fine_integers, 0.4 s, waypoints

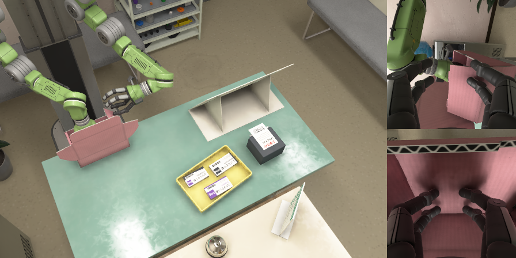R 472 -20 871, 27 -1 -96, -2 100 -2, 33, tips 18 -28 145, 18 20 144, -18 28 146, -18 -29 146. L 393 113 995, -8 -96 -27, -4 27 -96, 65, tips 18 40 147, 18 -41 147, -18 -41 147, -18 38 147. Base. Camera 1343 -23 2266, -46 26 -85, 46 89 3
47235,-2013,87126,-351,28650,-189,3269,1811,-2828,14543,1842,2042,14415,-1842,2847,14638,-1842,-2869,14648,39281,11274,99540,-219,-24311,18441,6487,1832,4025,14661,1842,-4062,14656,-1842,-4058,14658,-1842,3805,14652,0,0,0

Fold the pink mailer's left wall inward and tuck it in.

47138,-1987,85851,-336,28639,55,4133,1807,-2833,14635,1842,2805,14681,-1842,2795,14643,-1842,-2880,14642,39286,11100,98516,-240,-24999,17431,2844,1832,2015,14669,1842,-2113,14664,-1842,-2112,14666,-1842,1920,14622,-1,-6,0
